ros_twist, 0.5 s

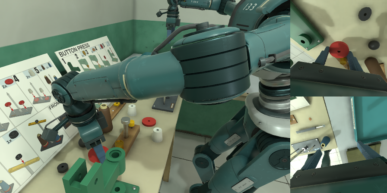R 420 -398 252, 0 0 -100, 0 -100 0, 110. L 463 381 68, -16 -17 -97, 71 -70 0, 56. Base. Camera 236 730 445, 25 -86 -45, -96 -29 3

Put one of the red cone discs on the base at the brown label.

right_twist: {linear: {x: 0.000, y: 0.000, z: 0.000}, angular: {x: 0.00, y: 0.00, z: 0.00}}
right_gripper: {position: 0.110}
left_twist: {linear: {x: -0.021, y: -0.087, z: 0.138}, angular: {x: 0.00, y: 0.00, z: -0.04}}
left_gripper: {position: 0.050}
cmd_vel: {linear: {x: 0.000, y: 0.000}, angular: {z: 0.000}}
